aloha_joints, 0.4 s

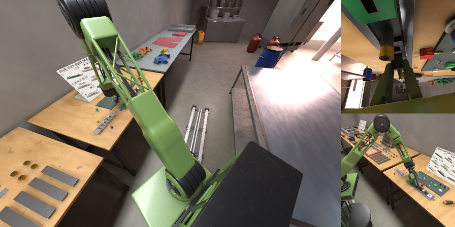R joints -1 42 115 -83 39 -47, 838 -136 33, 25 -62 -75, 86 50 -13, 21. Torso joints 556. Base. Camera -1 141 676, 50 -46 -74, -68 -74 0
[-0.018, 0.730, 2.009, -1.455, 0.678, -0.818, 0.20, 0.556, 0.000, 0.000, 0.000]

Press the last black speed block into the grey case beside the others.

[-0.018, 0.737, 2.011, -1.495, 0.682, -0.768, 0.11, 0.556, 0.000, 0.000, 0.000]
